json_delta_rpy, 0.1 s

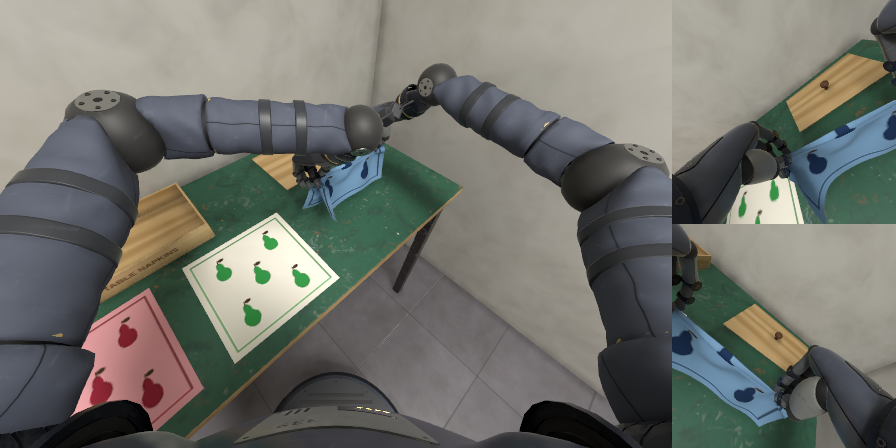R 707 -98 158, 6 6 -100, 70 71 8, 0, tips 13 37 123, 21 46 124, 3 46 125, -12 47 122, -28 50 109. L 566 40 160, 5 7 -100, -70 -71 -8, 0, tips 19 -56 121, 22 -68 125, 5 -40 122, -12 -51 122, -28 -53 110. Base. Head 0 52. Camera 125 0 557, 61 0 -79, 0 -100 0

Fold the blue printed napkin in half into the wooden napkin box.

{}
